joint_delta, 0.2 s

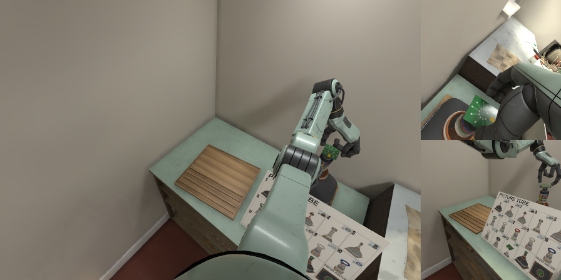R joints 7 64 41 -39 -106 86, 788 -208 319, 1 -1 -100, -24 -97 1, 63, tips 19 15 149, 31 97 150, 8 97 150, -13 49 80. Torso joints 681. Base. Camera 102 34 902, 62 30 -72, 43 -90 0

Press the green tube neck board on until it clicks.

R500500499500501501502t500498500i500501500m500501500r500500500 B500500500
